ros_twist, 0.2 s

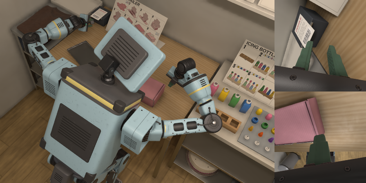R 450 -207 200, 0 26 -97, 2 -97 -26, 0. L 641 544 118, 81 9 -58, -56 -22 -80, 30. Base. Camera -490 -512 1445, 51 28 -81, 56 -82 7

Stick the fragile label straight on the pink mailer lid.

right_twist: {linear: {x: 0.000, y: 0.000, z: 0.000}, angular: {x: 0.00, y: 0.00, z: 0.00}}
right_gripper: {position: 0.000}
left_twist: {linear: {x: 0.062, y: 0.100, z: -0.024}, angular: {x: 0.29, y: -0.26, z: -0.36}}
left_gripper: {position: 0.030}
cmd_vel: {linear: {x: 0.000, y: 0.000}, angular: {z: 0.00}}
